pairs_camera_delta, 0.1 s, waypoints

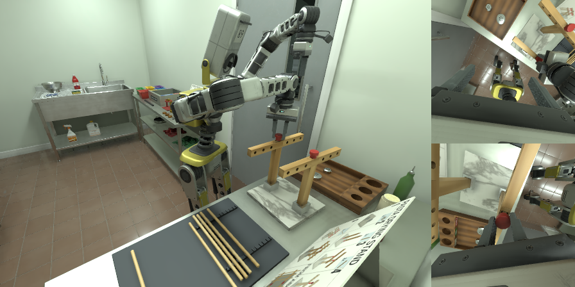R 255 -32 798, 0 90 44, -90 -19 39, 28. L 349 -291 832, 0 90 44, -58 36 -73, 110. Base. Camera 602, 0 -90 -44

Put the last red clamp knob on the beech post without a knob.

R: position x=+0 y=+1 z=+1 rotation rx=+0.0 ry=+34.1 rz=+16.5 grip=-28 | L: position x=+1 y=+0 z=+1 | base forward=+0 left=+0 turn_left=+0.0
